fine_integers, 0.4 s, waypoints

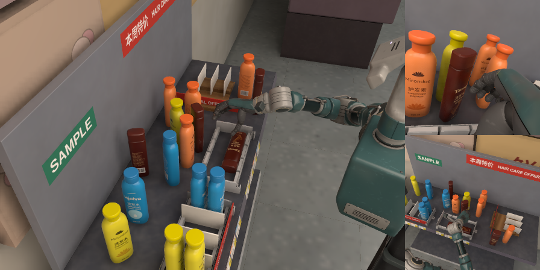R 555 -104 137, 34 36 -87, 94 -14 31, 72, tips 15 3 125, 21 90 126, 4 91 126, -12 91 121, -27 91 109. Base. Camera 66 802 975, 41 -64 -65, -84 -55 1
55512,-10448,13666,-22071,-20347,-7936,7216,1522,320,12459,2106,9015,12560,426,9056,12560,-1247,9088,12144,-2721,9104,10855,0,0,0

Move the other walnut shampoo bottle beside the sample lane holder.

52760,-10012,10989,-22212,-25437,-940,7196,1526,358,12457,2100,8933,12556,429,9027,12561,-1244,9056,12143,-2749,9222,10837,0,-1,0
